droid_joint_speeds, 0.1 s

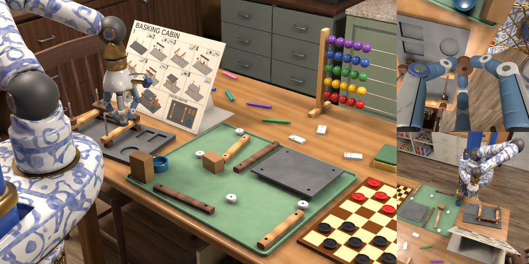R joints -64 56 -89 138 65 64 141, 351 -35 150, -2 -3 -100, -88 48 0, 22, tips 0 -17 146, 18 10 146, -17 10 146. Torso joints 531. Base. Camera -785 -801 840, 79 37 -48, 41 -91 -4

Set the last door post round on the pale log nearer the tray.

[-0.45, 0.17, -0.03, -0.42, -0.09, 0.33, 0.89, 0.95, 0.000, 0.000, 0.000, 0.000, 0.000, 0.000, 0.000, 0.000, 0.000, -0.002, 0.000, 0.000, 0.00]
